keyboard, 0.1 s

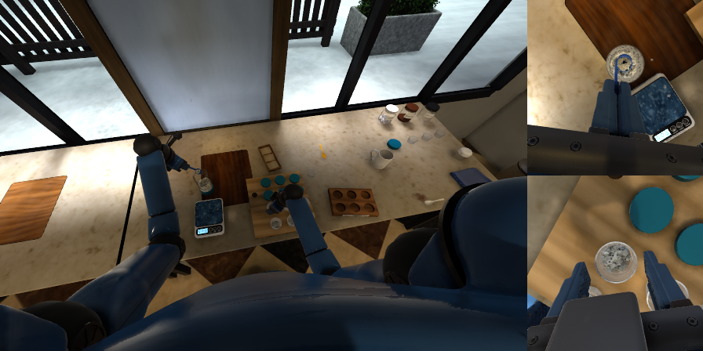R 46 848 371, -28 94 19, 57 0 82, 66. L -334 663 473, 12 94 33, 81 10 -57, 6. Base. Head -10 57. Camera 922, 0 84 54, 100 0 0

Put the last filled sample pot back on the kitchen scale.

R> a3 f8 w1 L> x6
